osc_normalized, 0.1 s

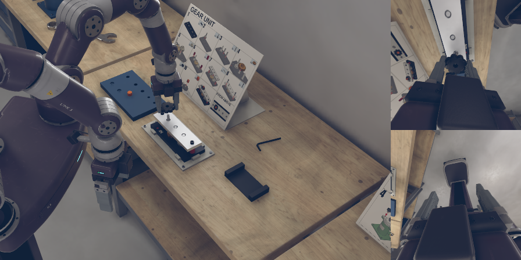R 286 -26 337, 0 0 -100, 0 -100 0, 94. L 238 529 119, 0 0 -100, -87 -49 0, 48. Base. Camera 659 -737 1256, -18 71 -68, 97 25 0

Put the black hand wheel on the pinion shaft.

[0.000, 0.002, 0.000, 0.000, 0.000, 0.000, -1.00, 0.002, 0.000, -0.012, 0.000, 0.000, 0.000, 0.19, 0.000, 0.000, 0.000]
